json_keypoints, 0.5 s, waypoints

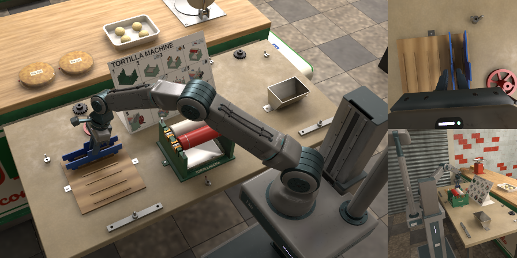R 523 -541 901, 31 -1 -95, -6 -100 -1, 20. Base. Camera 746 395 2103, -37 -53 -76, -84 54 4
{"arm": {"points": [486.0, -539.2, 1015.3, 524.6, -520.8, 901.4, 522.2, -560.8, 901.2]}, "base": [0.0, 0.0, 0.000]}

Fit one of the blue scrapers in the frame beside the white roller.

{"arm": {"points": [486.3, -539.6, 1031.4, 524.3, -531.2, 917.5, 523.1, -551.2, 917.4]}}
